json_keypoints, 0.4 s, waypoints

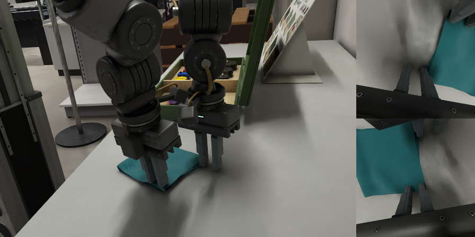R 447 -74 27, 2 14 -99, 99 -15 0, 15. L 510 26 16, 2 -2 -100, -99 16 -3, 21. Base. Camera 730 -460 356, -46 79 -41, 88 47 -9
{"right": {"points": [444.4, -90.2, 146.0, 429.7, -71.2, 27.1, 464.5, -76.5, 27.1]}, "left": {"points": [507.1, 29.2, 135.8, 489.7, 29.5, 15.4, 529.7, 23.1, 16.4]}, "base": [0.0, 0.0, 0.000]}

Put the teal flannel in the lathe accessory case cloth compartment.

{"right": {"points": [443.2, -101.3, 132.1, 429.7, -82.3, 13.2, 462.5, -87.6, 13.3]}, "left": {"points": [507.0, 29.4, 134.3, 489.9, 29.7, 13.8, 529.9, 23.2, 14.9]}}
